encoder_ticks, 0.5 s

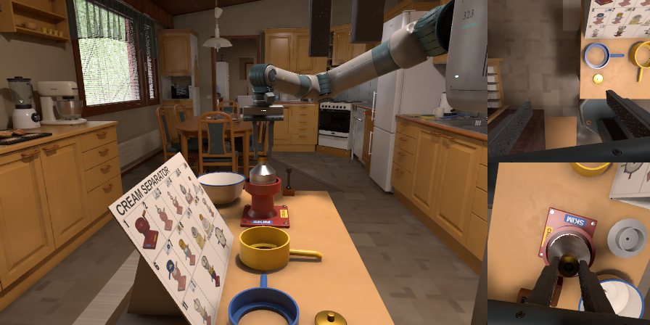R joints 51 55 -54 109 -109 99 136, 551 -361 217, 0 0 -100, 100 -2 0, 34. L joints 105 54 -84 107 -76 105 -125, 554 320 494, 0 0 -100, 0 -100 0, 128. Torso joints 813. Base. Camera 674 667 449, -6 -97 -24, -100 6 -1
2628,2675,1437,3284,804,3174,3600,34,3237,2663,1098,3264,1180,3240,627,128,813,0,0,2048

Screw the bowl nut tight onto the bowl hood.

2607,2665,1470,3284,793,3192,3883,48,3237,2663,1098,3265,1180,3239,627,128,813,0,0,2048
